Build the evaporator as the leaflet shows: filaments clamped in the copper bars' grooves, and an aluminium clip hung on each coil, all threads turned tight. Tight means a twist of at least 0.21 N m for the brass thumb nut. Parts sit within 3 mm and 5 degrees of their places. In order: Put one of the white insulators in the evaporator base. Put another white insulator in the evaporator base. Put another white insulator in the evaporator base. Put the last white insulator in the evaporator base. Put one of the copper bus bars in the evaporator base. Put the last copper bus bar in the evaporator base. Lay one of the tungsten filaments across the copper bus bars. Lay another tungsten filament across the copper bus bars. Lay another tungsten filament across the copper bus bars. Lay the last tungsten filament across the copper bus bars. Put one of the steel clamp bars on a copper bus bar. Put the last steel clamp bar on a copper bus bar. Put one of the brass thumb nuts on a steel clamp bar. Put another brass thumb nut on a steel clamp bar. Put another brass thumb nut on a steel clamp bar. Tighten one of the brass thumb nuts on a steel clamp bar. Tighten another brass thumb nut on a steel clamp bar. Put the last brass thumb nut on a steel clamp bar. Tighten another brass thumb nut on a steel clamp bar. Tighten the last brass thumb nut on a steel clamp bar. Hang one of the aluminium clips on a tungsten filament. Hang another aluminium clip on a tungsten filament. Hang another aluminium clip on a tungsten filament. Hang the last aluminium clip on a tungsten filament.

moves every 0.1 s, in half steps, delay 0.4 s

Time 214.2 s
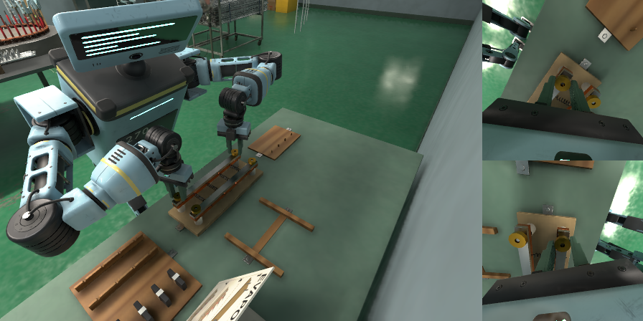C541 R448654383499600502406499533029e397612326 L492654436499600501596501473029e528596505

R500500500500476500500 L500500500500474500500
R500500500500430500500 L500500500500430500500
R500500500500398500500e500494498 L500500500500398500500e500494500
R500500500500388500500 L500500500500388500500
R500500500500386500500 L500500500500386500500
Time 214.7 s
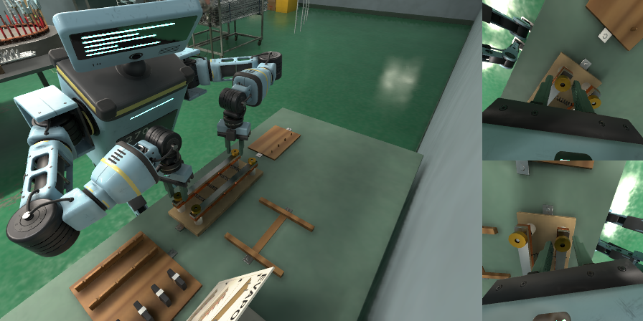C541 R448654383499600502405499532038e397612326 L492654436499600501597501475038e528596505

R500502500500386500500 L500500500502386500500e502494502
R500502500500386500500e500496500 L500500500500386500500
R500500500500386500500 L500500500500386500500
R502498500500386500500 L500500500500384500500
R500502500500386500500e497496496 L500504500500386502500
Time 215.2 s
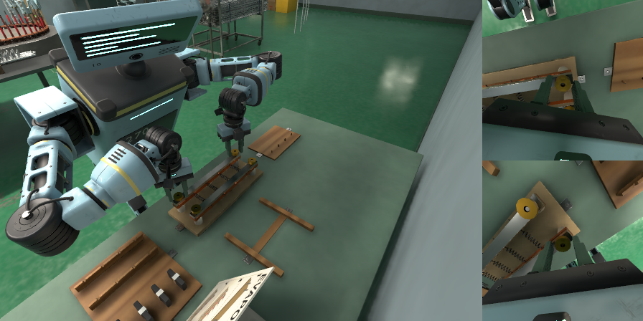C541 R448654383499600501419500441038e397612326 L492654436499600501577500564038e528595505

R500500500500384500500 L500498500500386500500
R498500500500386500500 L500498500500386500500e500494502
R500498500500386500500 L500500500500386500500
R500498498500386500500e498494500 L500500500500386500500e500492498
R502500500500386500500 L500500500500386500500
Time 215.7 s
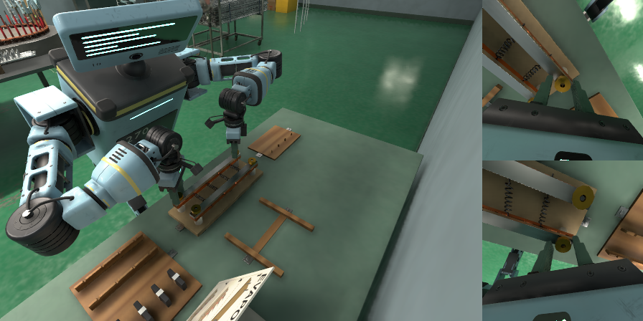C541 R448655383499600501511501401038e397611326 L492654436499600500482499598038e528595505

R500502500500386500500 L498502500500386502500
R500502500500386500500 L500502500500386502500e500498500
R500498500500386500500e500494498 L502498500500386500500
R500500500500386500500 L500498500502384500500
R500500500500386500500 L498500500500386500500e500490500
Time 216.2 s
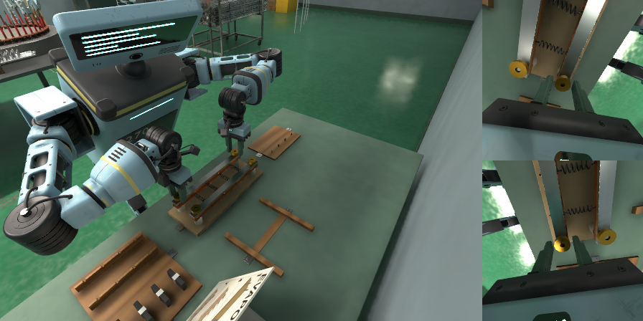C541 R448654383499600501587501451038e397610326 L492654436500600500409500542038e528593505

R500500500500386500500 L500502500500386500500
R500500500500386500500e498494498 L500500500500386500500
R500500500500386500500 L500498500500386500500
R500500500500384500500 L500500500500386500500
R500500500500386500500 L500502500500386500500e500496500
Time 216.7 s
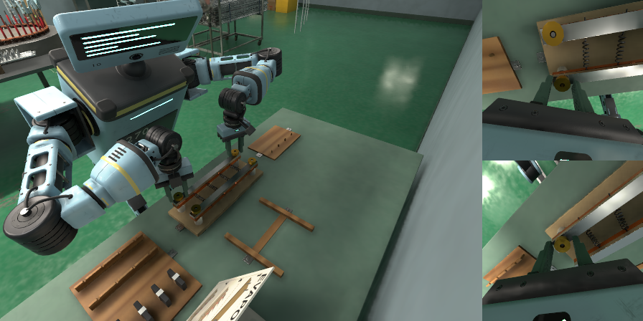C541 R448655383499600501585500552038e397610326 L492654436500600501419500442038e528592504

R500500500500386500500 L500500500500386500500
R500500500500412500487 L500498500500412500487
R500500500500456500500 L500500500500456500500
hold
hold
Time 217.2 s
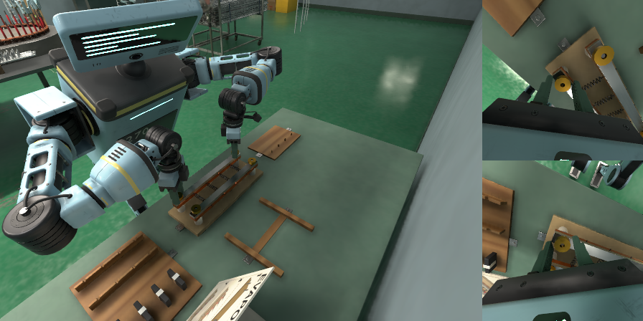C541 R448654383500600501496499600038e397609326 L492654436500600501511501401038e528591504

hold
hold
R500500500500548500500e497494496 L500500500500546500500e500496500
R500500500500594500500 L500500500500594500500
R500500500500612500500 L500500500500612500500
R500500500500614500500 L500500500500614500500e502502502
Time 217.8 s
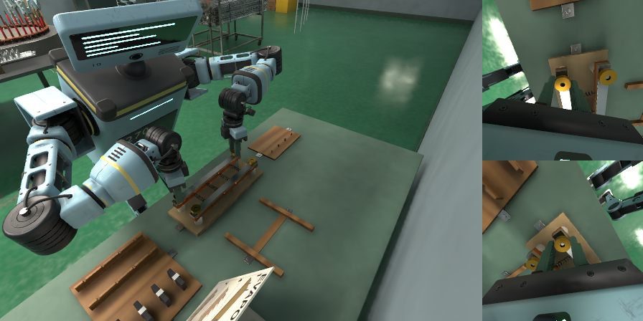C541 R448654383500600501457499590029e397610326 L492654436500600501549501413029e528591504

R500500500500614500500 L500500500500614500500
R500500500500614500500 L500500500500616500500
R500500500500612500500e500498500 L500500500500614500500e500504502
R500500502500614500500 L500500500500614500500
R500500502500616500500 L500500498500614500500
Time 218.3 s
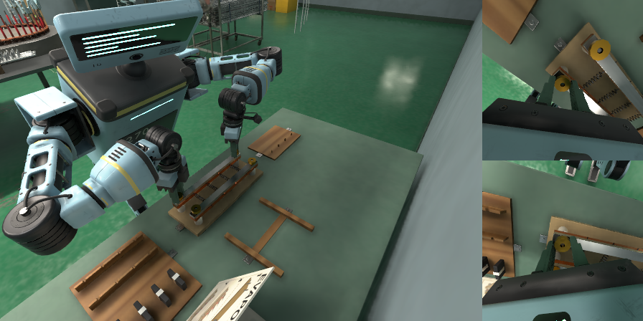C541 R448654383500600501541500591029e397610326 L492654436500600501466501406029e528592504

R500500502500614500500 L500500498500614500500e502502502
R500500502500614500500e500498498 L500500498500614500500
R500500502500614500500 L500500498500614500500
R500500502500614500500 L500500498500614500500
R500500502500614500500 L500500500500614500500
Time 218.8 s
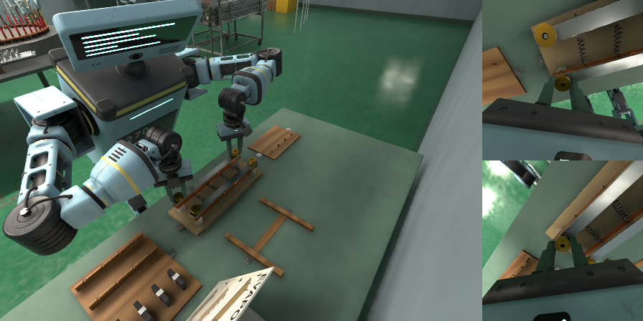C541 R448655382499600501600501509029e397611326 L492654436500600501401500484029e528593505

R500500502500614500500 L500500500500614500500e500502500
R502500502500614498500 L500500500500614500500
R502500500500614498500 L500500500500614500500
R500500500500614500500e498500498 L500500500500614502500e500502500
R500500500500614500500 L500500500500614502500
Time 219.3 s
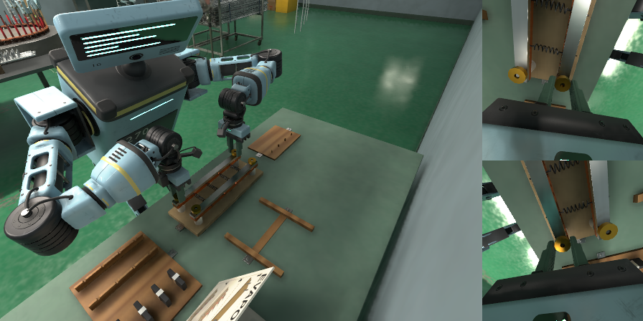C541 R448655383499600501565501424029e397611326 L492654436500600501429499571029e528594505

R500500500500614500500 L500500500500614500500
R500500500500614500500 L500500500500614500500e500500498
R500500500500616500500 L500500500500616500500
R500500500500616500500 L500500500498616500500
R500500500500614500500 L500500500498614500500
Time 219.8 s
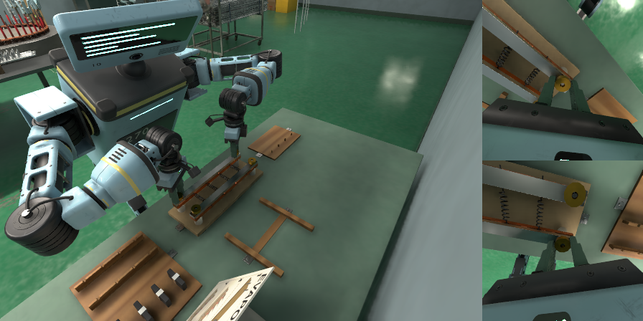C541 R448655383499600501467501406029e397611326 L492654436499600501527499596029e528595505

R500500500500614500500e502502500 L500500500500614500500e498500500
R500500500500608500500 L500500500500608500500
R500500500500568500500 L500500500500568500500
L500500500500524500500
hold
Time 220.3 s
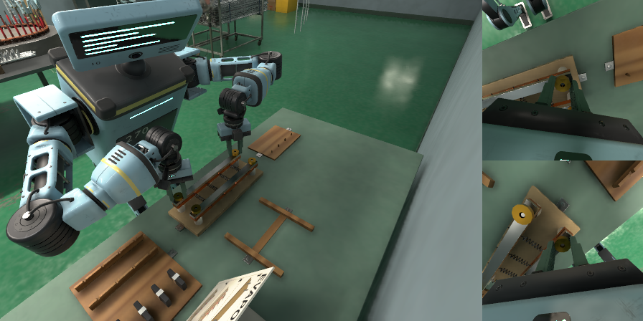C541 R448655383499600502401499483029e397613326 L492654436499600501597500524029e528596505

hold
R500500500500500500510 L500500500500500500510
R500500500500500500509
hold
hold
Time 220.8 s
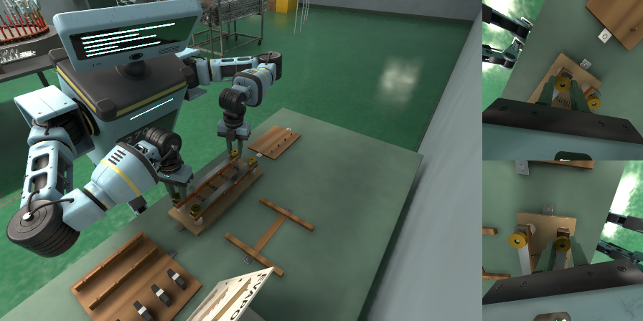C541 R448655383499600502406499533029e397613326 L492654436500600501596501473029e528597505

R500500500500492500500 L500500500500492500500
R500500500500454500500 L500500500500460500500
R500500500500412500500e502492500 L500500500500424500500e498494500
R500500500500390500500 L500500500500406500500
R500500500500386500500 L500500500500402500500
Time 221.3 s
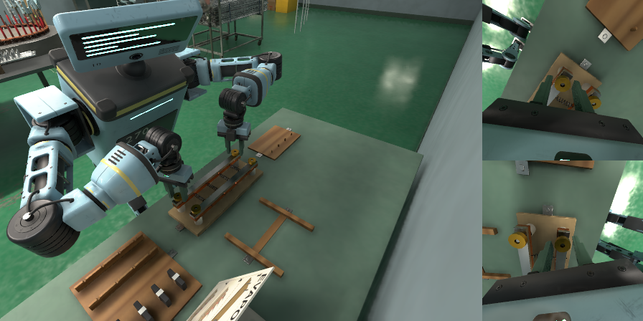C541 R448655383499600502405499531038e397613326 L492654436500600501597501475039e528597505

R500500500500384500500 L500502500500402500500e500498502
R500500500500384500500 L500500500500402500500
R500500500500386500500e500492498 L500500500500402500500
R500500500500386500500 L500500500500402500500e500496500
R500500500500386500500 L500500500500402500500
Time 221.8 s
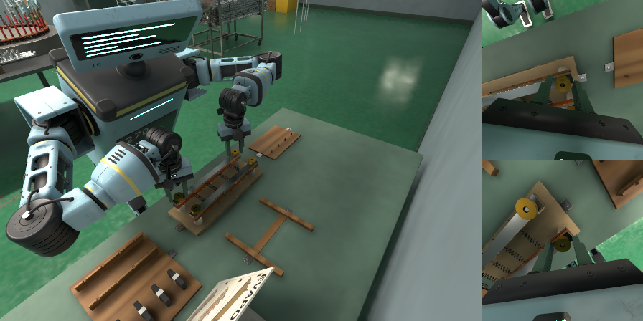C541 R448655383499600501419500441038e397612326 L492654436499600501585500553039e528596505

R500500500500386500500 L500500500500402500500e497492496
R500500500500386500500 L500500500500402500500
R500500500500386500500 L500500500500402500500
R500504500500386500500 L498502500500402502500e500496498
R502498500500386500500 L500498498500402500500
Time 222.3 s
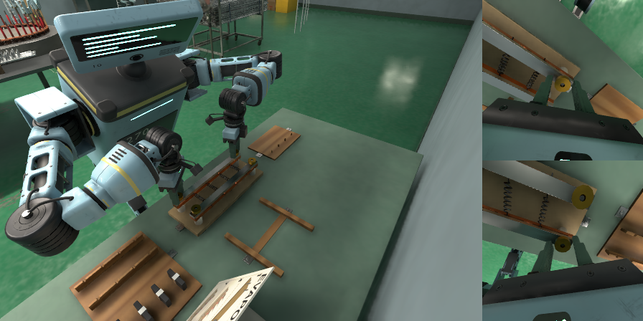C541 R448655383499600501501501400038e397611326 L492654436500600500519500598039e528595505

R500498500500384500500e499492496 L500500500500402500500
R500498500500384500500 L500498500500402500500
R500500500500386500500 L500500502500402502500
R500500500500386500500 L500500500500402500500e500496500
R500500500500386500500 L500502500500402500500
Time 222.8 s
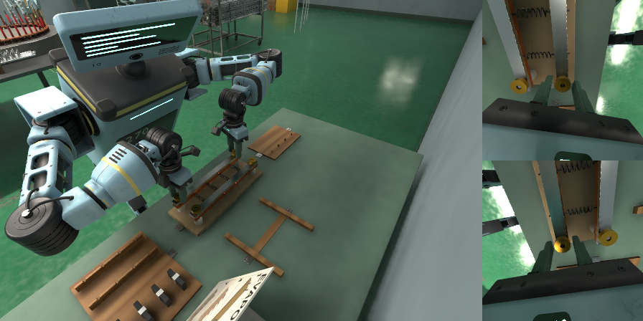C541 R448655383499600501592501461038e397610326 L492654436500600500428500570039e528594505

R500500500500386500500 L500500500500402500500e500490500
R500500500500386500500e498492498 L500500500500402500500
R500500500500386500500 L500500500500402500500
R500500500500386500500 L500500498500402500500
R500502500500386500500 L500502500500402502500
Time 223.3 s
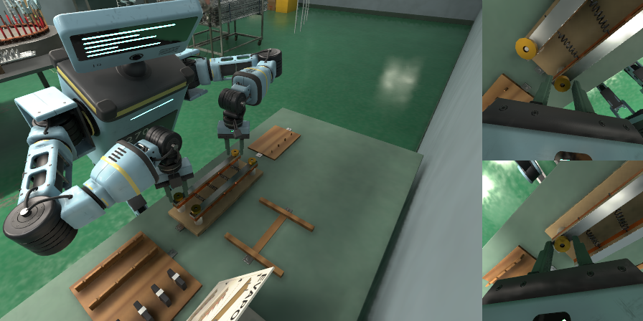C541 R448655383500600501579500561038e397610326 L492654436500600500401500486039e528593505

R500500500500384500500 L500498500500402502500
R500500500500392500500e498496498 L500500500500410500500e500494500
R500500500500432500500 L500500500500442500500
hold
hold
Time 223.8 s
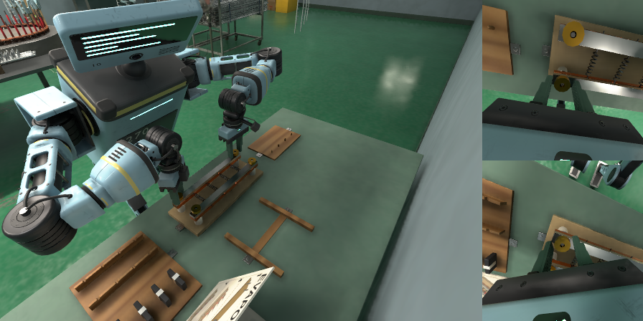C541 R448655383500600501486499599038e397610326 L492654436500600501450501413039e528592505

hold
R500500500500500500484 L500500500500500500483
hold
hold
R500500500
R500500500500526500500 L500500500500522500500
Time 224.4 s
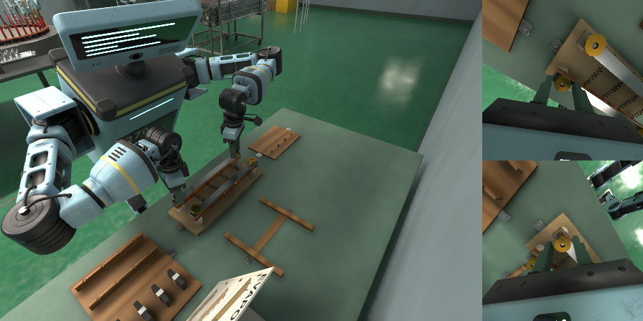C541 R448655383500600501457499590038e397609326 L492654436500600501473501404039e528592504

R500500500500572500500 L500500500500560500500
R500500500500604500500 L500500500500588500500
R500500500500614500500e500498500 L500500500500596500500e502500500
R500500500500600500500 L500500500500584500500
R500500500500568500500 L500500500500558500500
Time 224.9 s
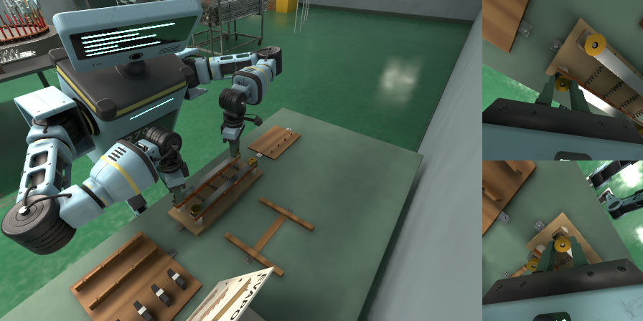C541 R448655383500600501471499596029e397609326 L492654436500600501462501408028e528592505

R500500500500546500500 L500500500500540500500
R500500500500538500500 L500500500500532500500
R500500500500538500500 L500500500500532500500
R500500500500538500500 L500500500500532500500
R500500500500556500500 L500500500500548500500e500496500
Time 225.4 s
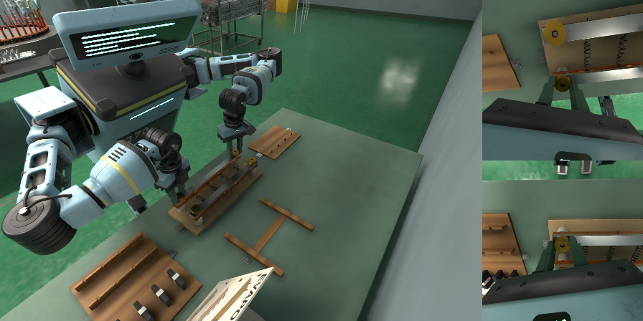C541 R448655383499600501551500586029e397609326 L492654436500600501411500454028e528593504

R500500500500586500500 L500500500500572500500
R500500500500608500500e500498500 L500500500500590500500
R500500502500616500500 L500500500498598500500
R500500502500616500500 L500500500498598500500
R500500502500618500500 L500500500500598500500e500502498
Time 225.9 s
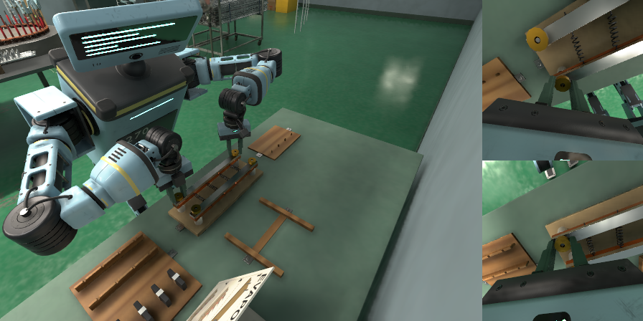C541 R448655383499600501583500555029e397610326 L492654436500600501400500491028e528593504

R500500502500600500500 L500500500500584500500
R500500502500568500500 L500500500500558500500
R500500502500546500500 L500500500500540500500
R500500502500540500500e500492498 L500500500500534500500
R502500502500538500500 L500500500500532500500
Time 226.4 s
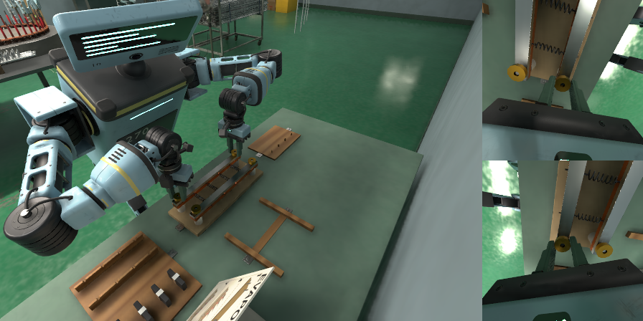C541 R448655383499600501589501455029e397611326 L492654436500600501430499571028e528594505

R500500500500538500500 L500500500500532500500
R500500500500556500500 L500500500500546500500e500492502
R500500500500586500500 L500500500500572500500
R500500500500608500500 L500500500500590500500
R500500500500614500500 L500500500500596500500
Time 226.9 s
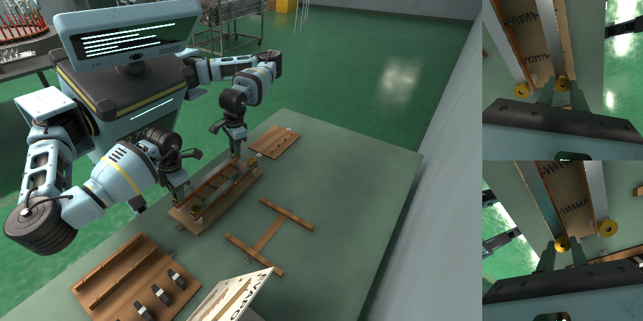C541 R448655383499600501562501422028e397610326 L492654436500600501460499592028e528595505

R500500500500594500500 L500500500500580500500
R500500500500558500500 L500500500500550500500
R500500500500530500500 L500500500500528500500e500492502
R500500500500518500500 L500500500500520500500
R500500500500516500500 L500500500500518500500
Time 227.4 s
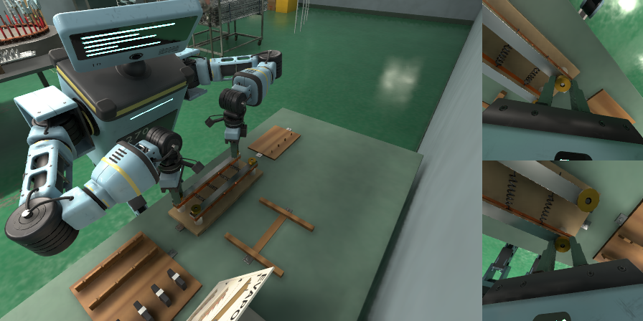C541 R448655383499600501482501402027e397612326 L492654436499600501530499595028e528596505

R500500500500518500500 L500500500500518500500
R500500500500526500500 L500500500500526500500
R500500500500540500500e500496500 L500500500500540500500
R500500500500552500500 L500500500500550500500
R500500500500554500500 L500500500500554500500
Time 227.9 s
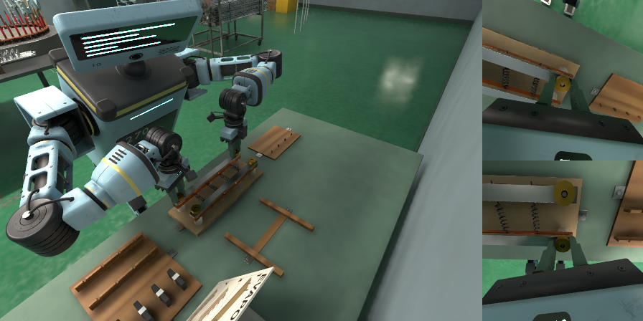C541 R448655383499600501458501409027e397612326 L492654436499600501552500586028e528595505

R500500500500554500500 L500500500500554500500
R500500500500556500500 L500500500500554500500
R500500500500546500500 L500500500500546500500
R500500500500490500500 L500500500500492500500
hold
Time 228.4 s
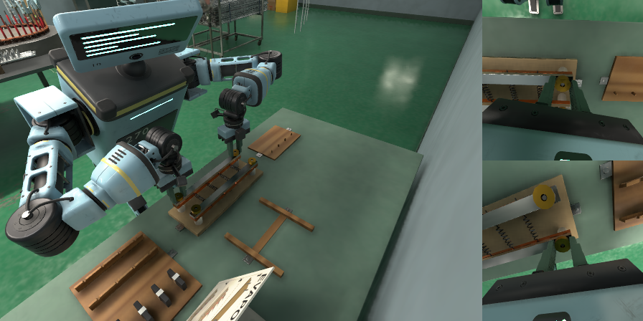C541 R448655383499600501424500435027e397612326 L492654436499600501583500556027e528596505

hold
hold
hold
R500500500500508500500 L500500500500506500500
R500500500500516500500 L500500500500514500500
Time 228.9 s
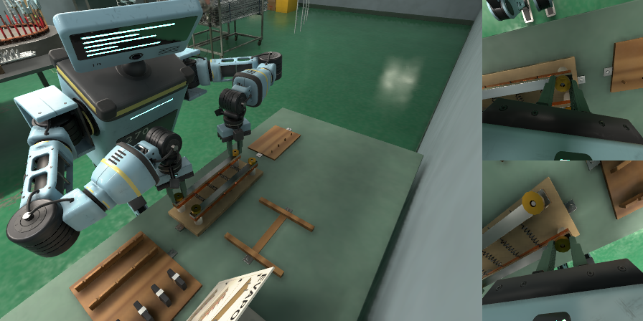C541 R448655383499600501417500444027e397613326 L492654436500600501588500547027e528597505

R500500500500520500500 L500500500500520500500
R500500500500520500500 L500500500500522500500
R500500500500514500500
hold
hold
R500500500500504500514 L500500500500504500514
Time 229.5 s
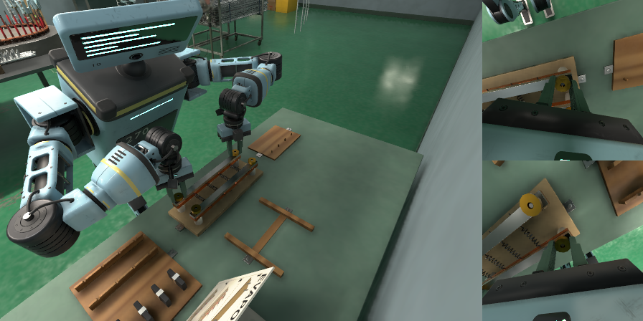C541 R448655383499600502412500452027e397613326 L492654436500600501592500538027e528597505

hold
hold
hold
R500498500 L500498502
R501482494 L503482506
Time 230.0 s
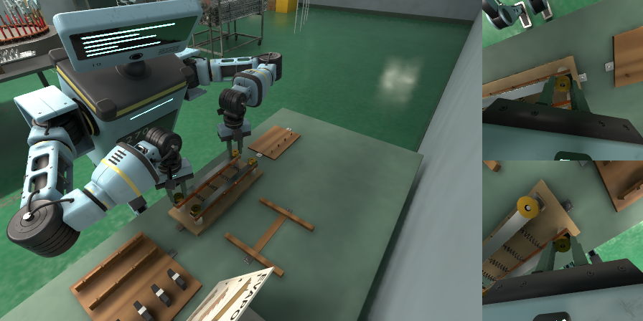C541 R448655383499600502410500456037e397613326 L492654436500600501594500535035e528597504

R503468483500498500497e493466493 L512464512498498500500e498476521
R507468452500490500500e473462487 L535456534500492500500
R509480421500480500500 L558460558500486500500
R512490402500476500500 L570466570500482500500
R513498396500476500495 L575470575500482500500
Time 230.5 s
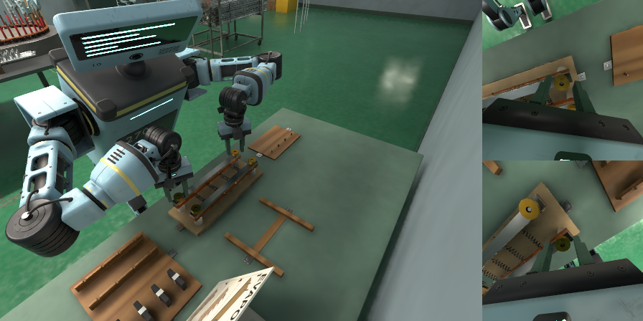C541 R448651381499600501410500456038e396610325 L493650437499600500594500534041e528595507

R512500392498476500500 L578474577500482500500
R512500392498476500497 L580474576502482500500
R515500395500476500500 L577474575502482500500
R514504393500476500500 L573476572502484500500
R513514398500474498500e485494497 L558480558500488500500
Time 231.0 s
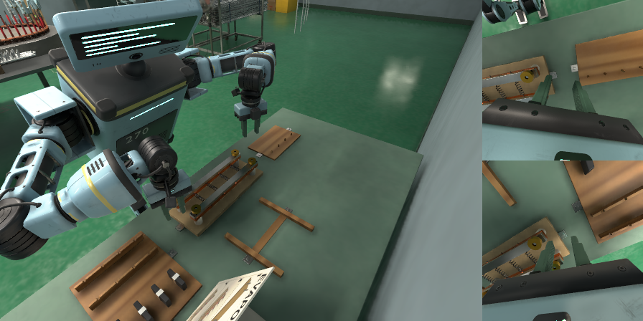C541 R452649355499600501421500439033e384607321 L512641456499600500588501548041e522594532

R511524408498476498500 L542486541500490500500e479496530
R508534437498486500500 L524492522
R504540467498494500497 L510496508502498498500
R502532489
L500500500
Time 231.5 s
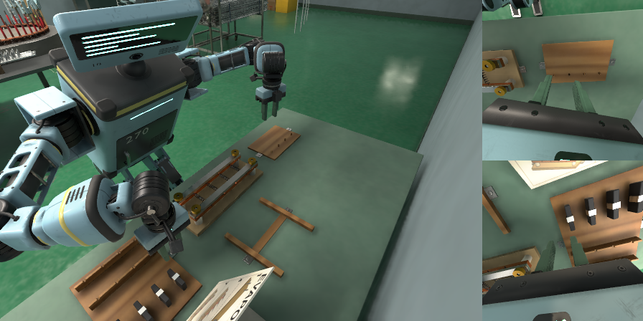C541 R455652328499600501436501423030e379606321 L529635472498600500580502559041e515595547

hold
hold
R500500500
L500500500
hold
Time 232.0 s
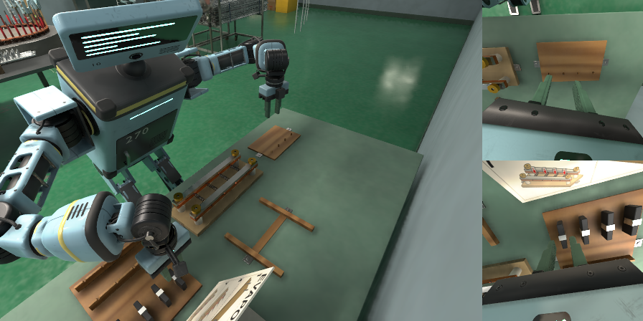C541 R456658324499600501438500421027e379609321 L530635474499600500580500560041e514595548

hold
R500518500502502500500
R500538500
R500548500
R500544500
R500536500
R500526500
R500514500
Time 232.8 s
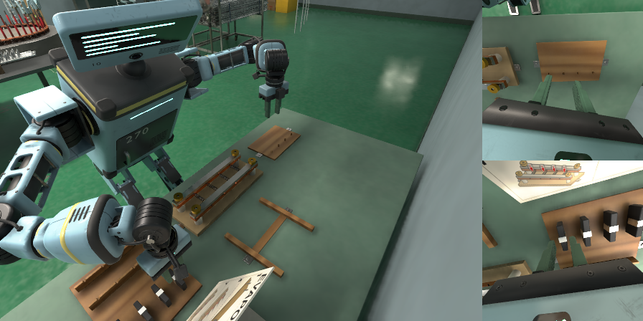C541 R455663324499600501438501422027e379611321 L530635474499600500580500560041e514595548

hold
hold
R500500500500500500487
hold
hold
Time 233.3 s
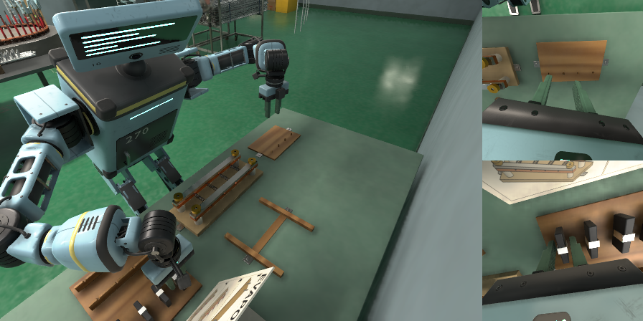C541 R455670324499600501438501422027e379614321 L530635474499600500580500560041e514595548

hold
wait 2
R500482500
R500462500
R500438500
R501424508
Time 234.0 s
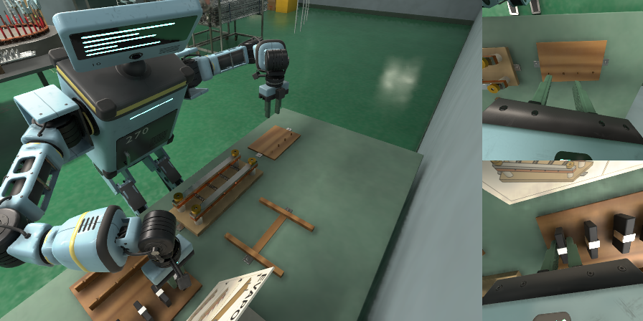C541 R455670324499600501438501422016e379614321 L530635474499600500580500560041e514595548

R512420532
R523432559e531466502
R532460583
R539486596
R540500602500500500500
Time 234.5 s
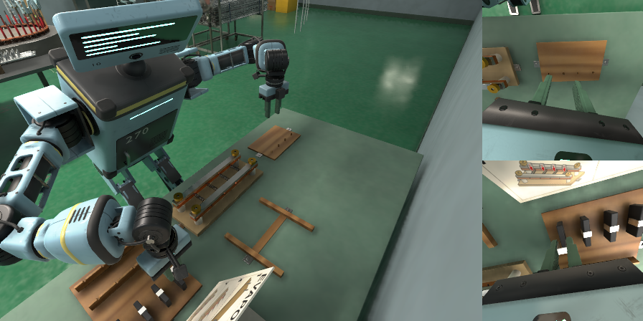C541 R456658324499600501438501422016e379610321 L530635474499600500580500560041e514595548

R540504602
R540502604
R540502604
R540502602e572494535
R540502602
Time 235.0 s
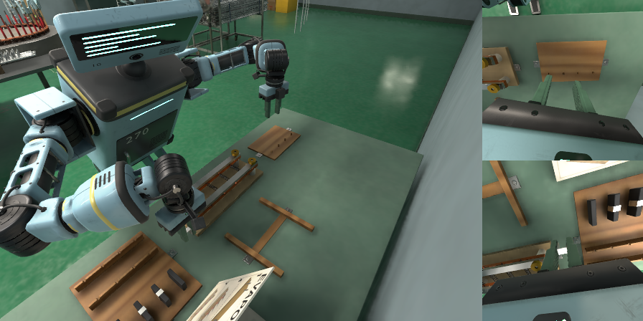C541 R465649349499600501438500422016e395606325 L530635474499600500580500560041e514595548

R542500602
R542502604
R540502604
R540502602
R540500604
